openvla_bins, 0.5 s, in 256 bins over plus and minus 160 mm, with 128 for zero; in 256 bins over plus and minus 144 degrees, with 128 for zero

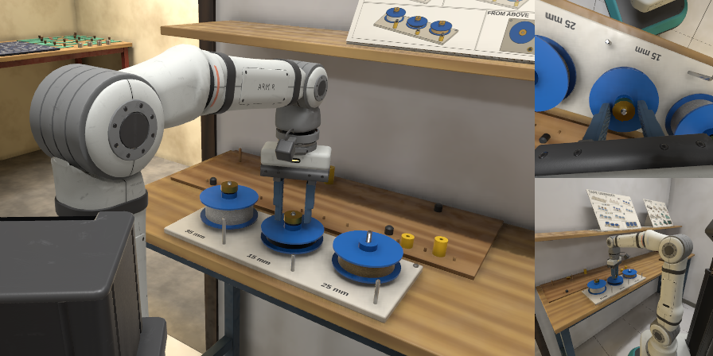R 45 61 846, -3 92 38, -98 -9 15, 39. Base. Camera 438, 3 -92 -38

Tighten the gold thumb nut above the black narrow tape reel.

128 128 128 130 77 107 91 128 128 128
